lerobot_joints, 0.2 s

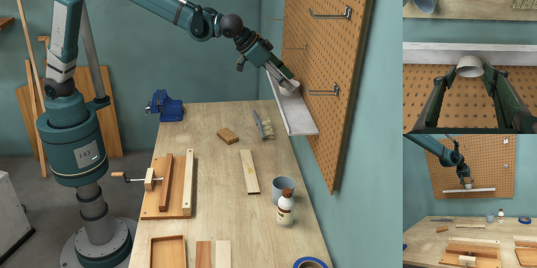R joints -25 24 115 18 50 -27, 935 504 409, 48 49 -73, -71 70 0, 77. Torso joints 249. Camera 1638 -578 992, -63 57 -53, 69 72 -6
{"j1.pos": -25.1, "j2.pos": 24.0, "j3.pos": 114.6, "j4.pos": 18.0, "j5.pos": 50.2, "j6.pos": -26.5, "grip.pos": 47, "t1.pos": 248.9}

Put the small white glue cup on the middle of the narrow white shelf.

{"j1.pos": -25.2, "j2.pos": 24.4, "j3.pos": 115.0, "j4.pos": 17.9, "j5.pos": 50.2, "j6.pos": -26.4, "grip.pos": 44, "t1.pos": 248.9}
